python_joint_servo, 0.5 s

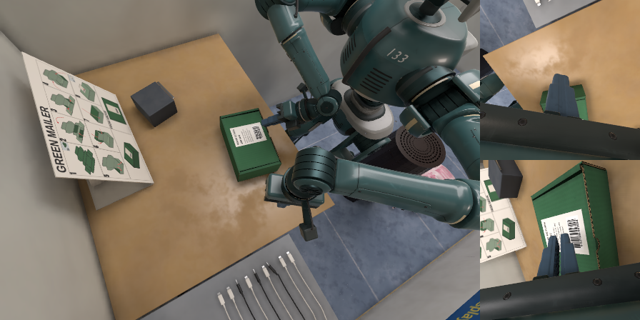R joints 107 -5 -115 113 -109 98 40, 396 -13 129, 63 -37 -69, -72 6 -69, 5. L joints 124 43 -122 89 -66 83 -82, 503 260 229, 0 0 -100, 86 -50 0, 0. Torso joints 425. Base. Camera 683 326 766, -22 -35 -91, -92 39 7
right.servo_j([1.874, -0.093, -2.012, 1.971, -1.907, 1.717, 0.704])
right.gripper.move(0.005)
left.servo_j([2.156, 0.753, -2.127, 1.556, -1.157, 1.457, -1.438])
left.gripper.move(0.000)
torso.move(0.425)
base.move(0.000, 0.000, 0.000)

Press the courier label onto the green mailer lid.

right.servo_j([2.160, -0.122, -1.866, 2.086, -1.599, 1.704, 0.749])
right.gripper.move(0.067)
left.servo_j([2.155, 0.752, -2.127, 1.555, -1.157, 1.456, -1.439])
left.gripper.move(0.040)
